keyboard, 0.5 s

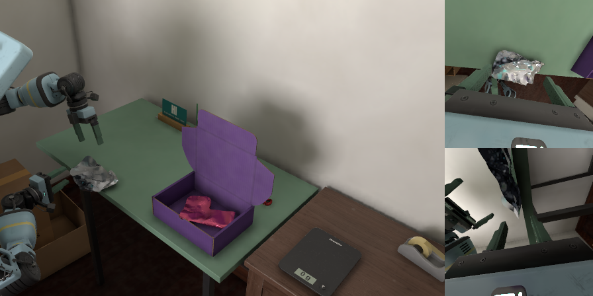R -529 987 1231, 51 2 86, 0 100 -3, 49. L -435 867 1298, 25 95 -20, 74 -31 -59, 110. Base. Camera 1000, 3 56 83, 100 -5 0

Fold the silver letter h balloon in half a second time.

R> d1 w1 x6
